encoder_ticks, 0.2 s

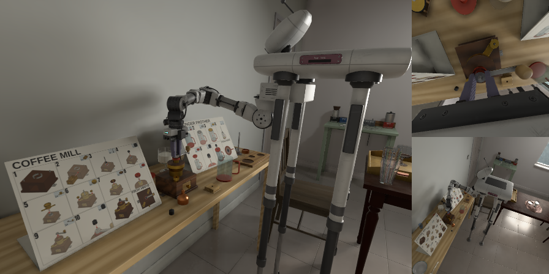R joints -4 105 -90 109 -75 85 111, 483 405 173, -1 0 -100, 0 -100 0, 21. Torso joints 644. Base. Camera -182 1087 490, 57 -78 -24, -80 -60 3
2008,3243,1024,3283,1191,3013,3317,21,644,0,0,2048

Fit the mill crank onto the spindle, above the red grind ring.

2007,3242,1022,3284,1189,3012,3317,0,644,0,0,2048
